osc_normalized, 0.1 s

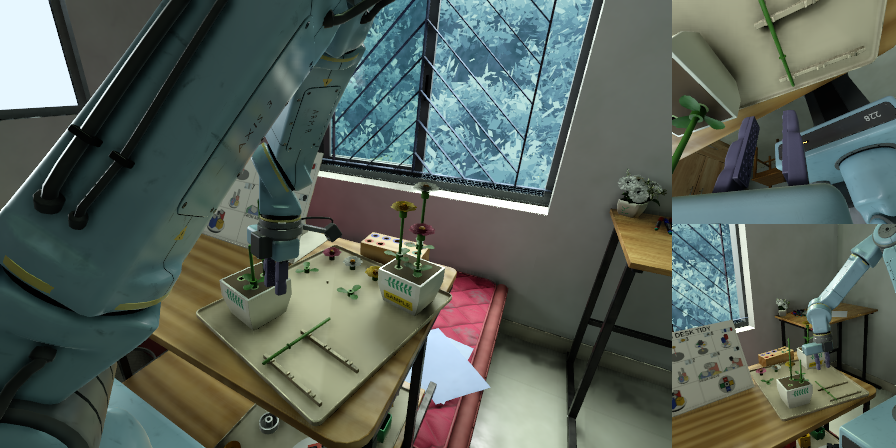R 397 57 918, -15 -2 -99, -34 -94 6, 25. Camera 42 -266 1232, 79 47 -40, 52 -86 0

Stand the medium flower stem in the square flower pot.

[0.044, -0.046, -0.105, 0.105, 0.074, 0.051, 0.31]
